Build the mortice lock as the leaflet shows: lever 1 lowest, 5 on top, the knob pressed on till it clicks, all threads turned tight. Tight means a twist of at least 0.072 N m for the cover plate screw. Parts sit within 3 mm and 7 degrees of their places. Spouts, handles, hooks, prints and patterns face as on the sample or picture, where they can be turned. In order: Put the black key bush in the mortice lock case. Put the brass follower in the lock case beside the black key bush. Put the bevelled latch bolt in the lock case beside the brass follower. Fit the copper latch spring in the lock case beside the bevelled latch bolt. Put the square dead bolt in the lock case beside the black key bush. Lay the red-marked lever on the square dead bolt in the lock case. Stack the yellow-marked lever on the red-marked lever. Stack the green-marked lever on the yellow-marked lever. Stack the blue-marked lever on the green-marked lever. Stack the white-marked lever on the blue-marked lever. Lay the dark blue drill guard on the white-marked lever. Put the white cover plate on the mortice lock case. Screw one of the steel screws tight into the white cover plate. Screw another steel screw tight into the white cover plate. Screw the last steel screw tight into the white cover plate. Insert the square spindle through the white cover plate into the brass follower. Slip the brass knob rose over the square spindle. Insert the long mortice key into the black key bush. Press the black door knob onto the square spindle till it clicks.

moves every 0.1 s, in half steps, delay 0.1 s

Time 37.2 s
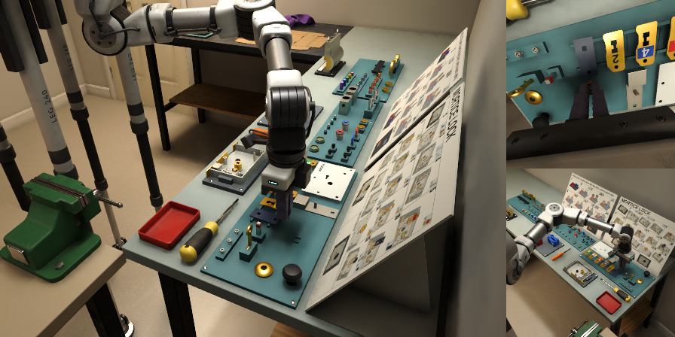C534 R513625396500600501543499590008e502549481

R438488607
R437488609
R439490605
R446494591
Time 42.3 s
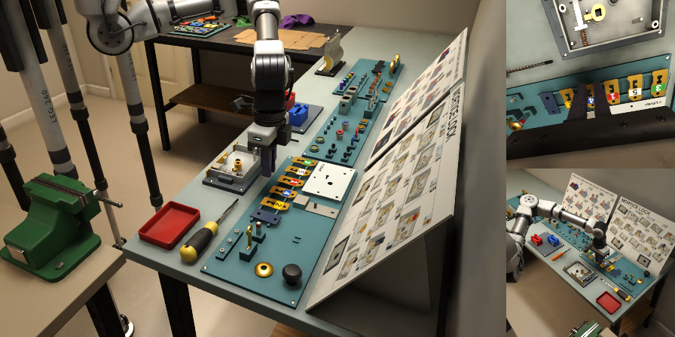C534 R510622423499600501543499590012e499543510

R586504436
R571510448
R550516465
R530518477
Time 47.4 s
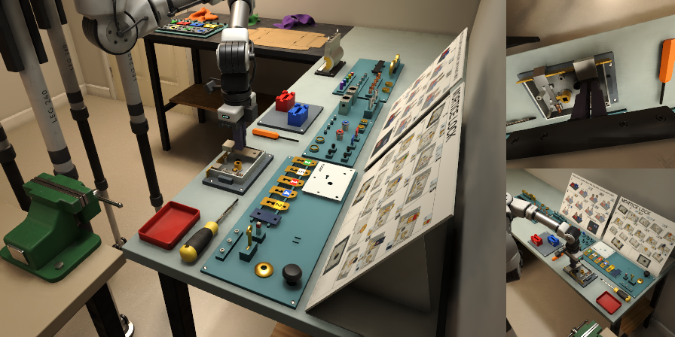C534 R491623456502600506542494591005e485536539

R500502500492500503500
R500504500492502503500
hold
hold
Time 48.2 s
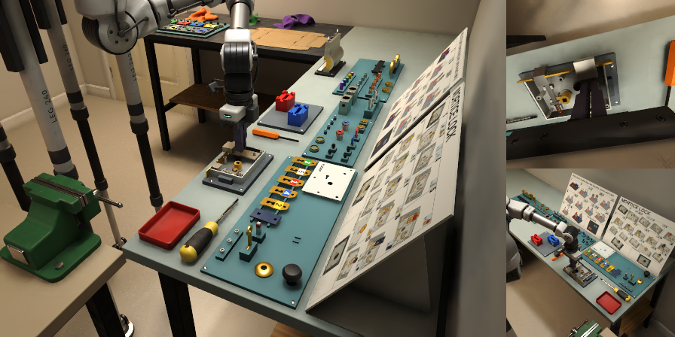C534 R491625456499600500542500591005e483539543

R500514500
R500512500
R500508500
R500504500
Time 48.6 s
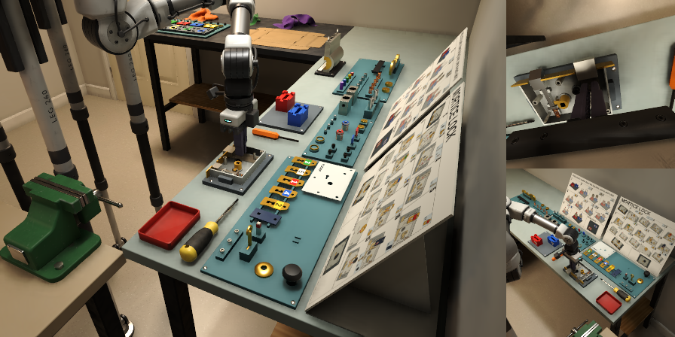C534 R491628456499600500542500591005e484540542

hold
hold
R500502500500500500525
hold
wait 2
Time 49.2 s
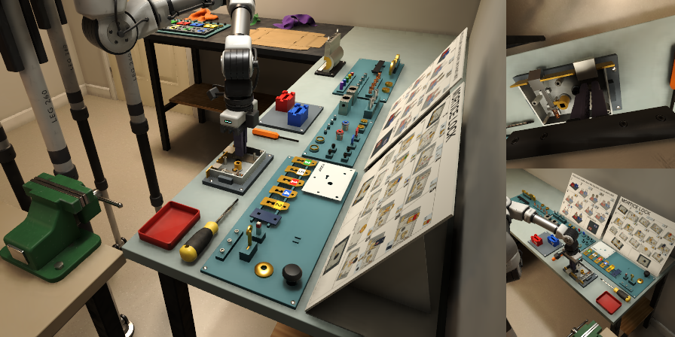C534 R491628456499600501542500591013e484541542

hold
hold
R500492500
R500478500
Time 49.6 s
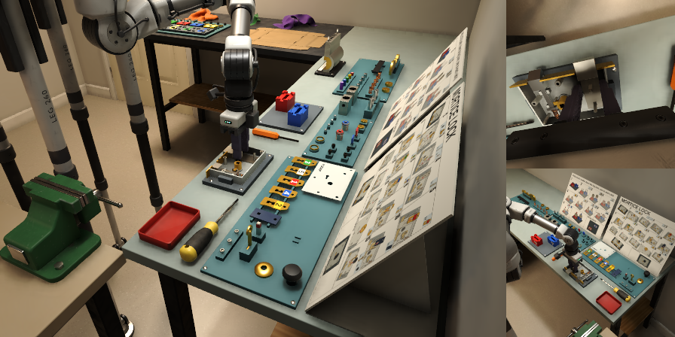C534 R491628456499600500542500591030e484541542

R509472493
R522476481
R541484464
R561492446500502500500
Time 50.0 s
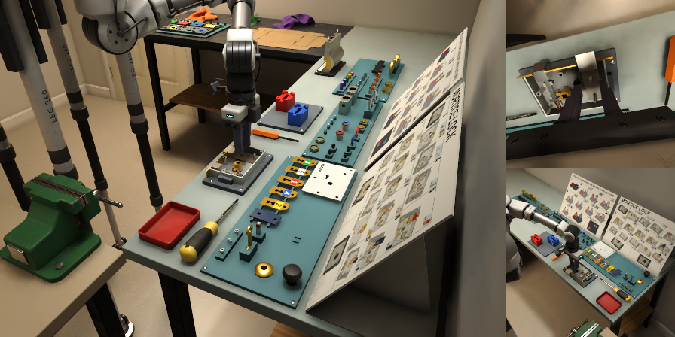C534 R493623454499600500542500591030e485538541

R577498433
R589504423
R589508425
R579510432
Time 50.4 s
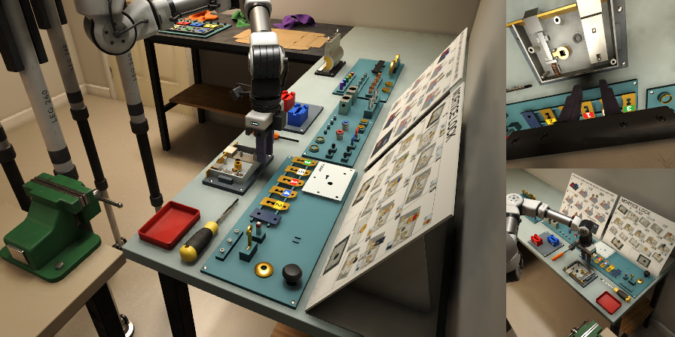C534 R509623440499600501543500590030e493541527

R560514448
R541520466
R523518483
R509510493
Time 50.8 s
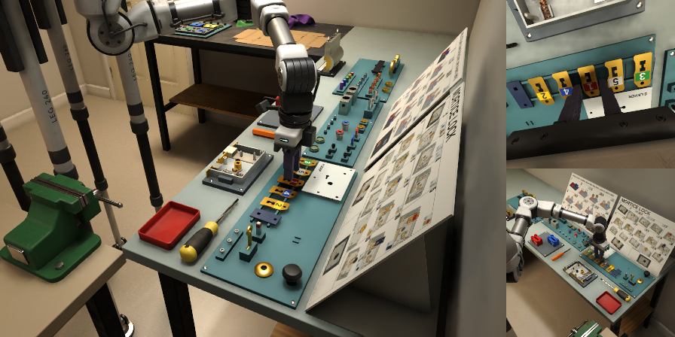C534 R522626429498600501543500590030e499546514

R503502499
hold
hold
R500506500500500500506
R498514499500502500500
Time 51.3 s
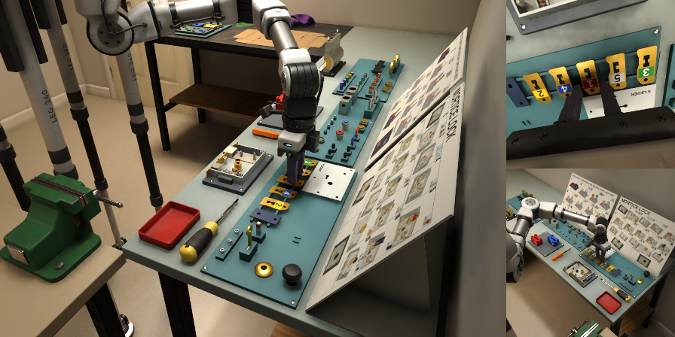C534 R523627428499600501543500590030e499546513

R498518499
R499514502
R499508502
hold
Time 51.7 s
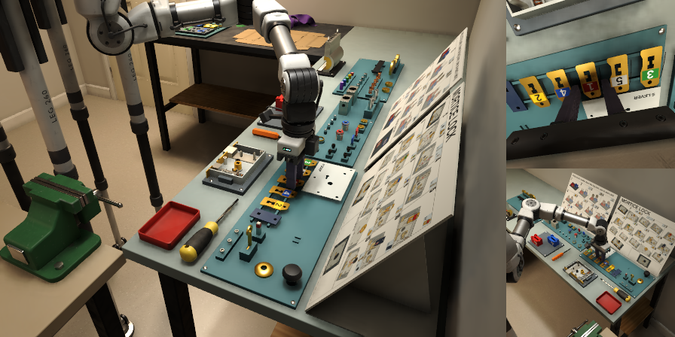C534 R523630428499600501544500590036e500548512

hold
hold
R500500500500500500465
hold
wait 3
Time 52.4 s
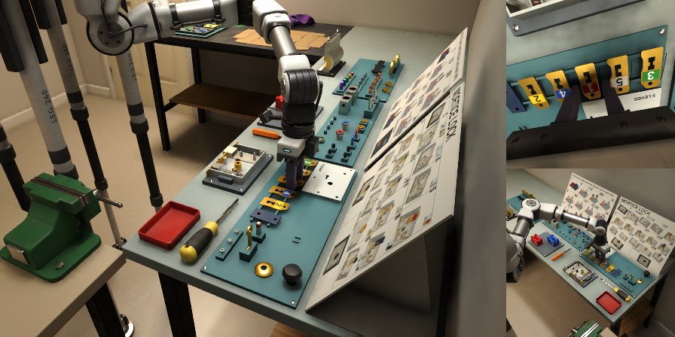C534 R523631428499600501544500590030e500548512

hold
R497494501
R491484507
R477476521
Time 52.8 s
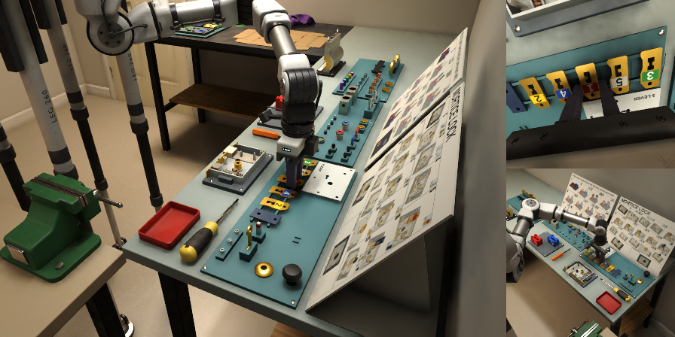C534 R522630428499600501544500590027e500548513

R460472538
R442472557
R425476572
R420482576500498500500
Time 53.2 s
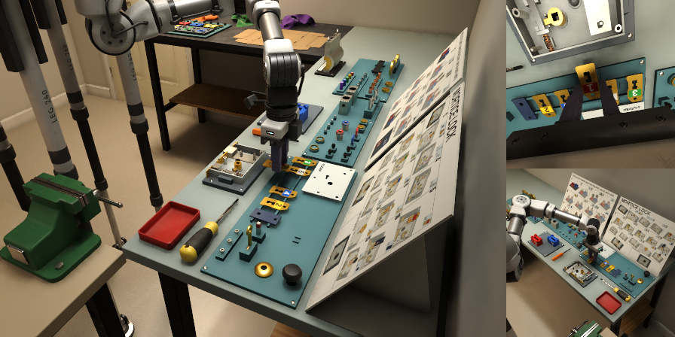C534 R513624438500600500544500590027e496543522

R424488570
R441496555
R461508536
R480512520
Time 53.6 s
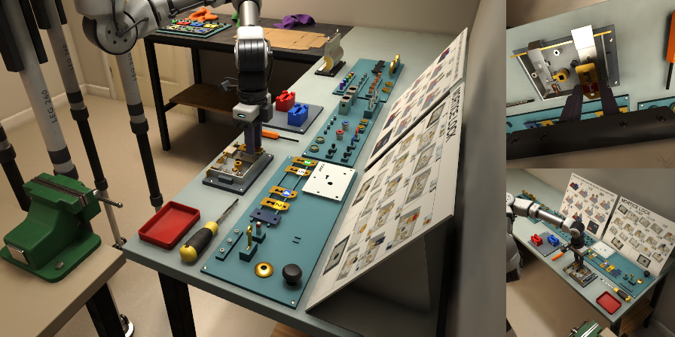C534 R498622451500600500543500590027e487538537

R493508508
R497502501
hold
hold
R500504500
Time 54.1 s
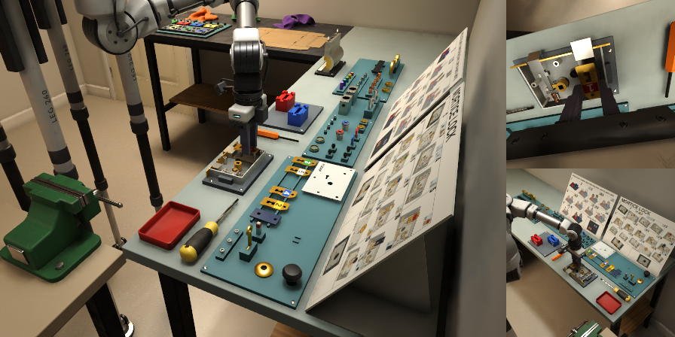C534 R497623453499600500543500590027e485538540

R500510500502502501500
R500510500
R500510500
R500514500e502516507
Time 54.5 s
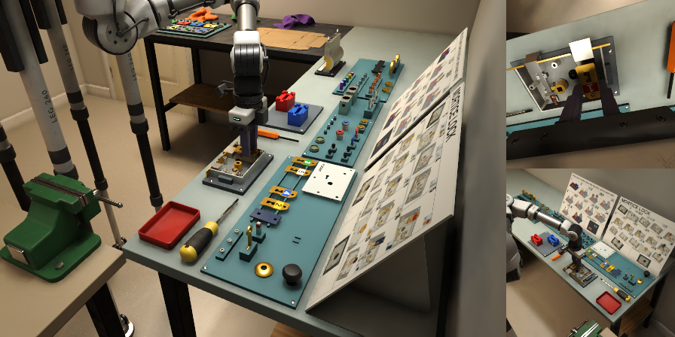C534 R497625453499600501544499590027e486539539

R500520500e503522503
R500522500e503514503
R500518500e503508499
R500510500e501504503
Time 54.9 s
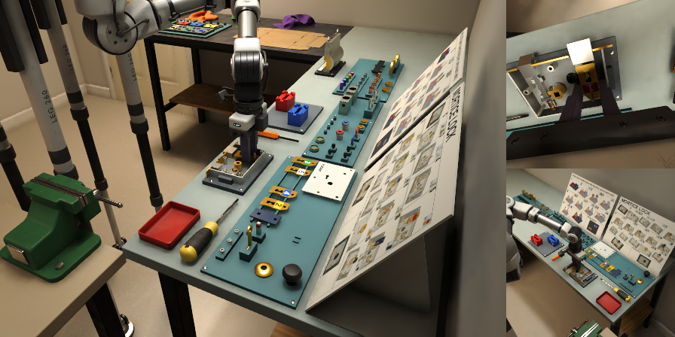C534 R497629453499600501544499590027e487542539

Re501500498
hold
hold
R500500500500500500510
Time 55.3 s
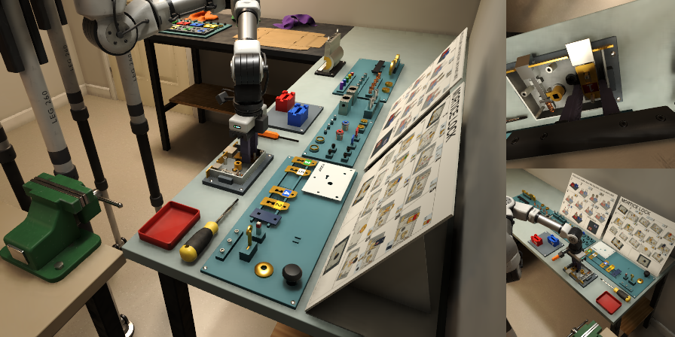C534 R497630453499600501544499590027e487543539

R500500500500500500504
hold
hold
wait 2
R502498501
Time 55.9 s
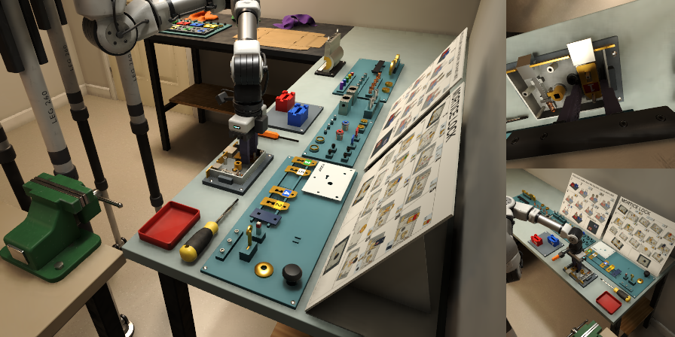C534 R496630453499600501544499590031e487543539

R500482500
R500466500
R502462494
R506468485500500500500
